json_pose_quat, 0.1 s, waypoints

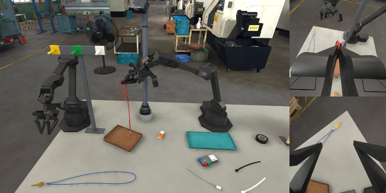R 367 -469 186, 57 1 -82, -44 -84 -32, 66. L 238 -98 382, 0 -79 -61, -100 -5 5, 0. Camera 997 12 747, -86 -1 -50, -1 100 -1
{"right": {"position": [0.367, -0.469, 0.186], "rotation": [0.089, -0.916, 0.267, -0.286], "gripper": 0.066}, "left": {"position": [0.238, -0.098, 0.382], "rotation": [0.320, 0.659, -0.611, 0.301], "gripper": 0.000}}

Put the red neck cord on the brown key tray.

{"left": {"position": [0.223, -0.112, 0.370], "rotation": [0.329, 0.654, -0.603, 0.317]}}
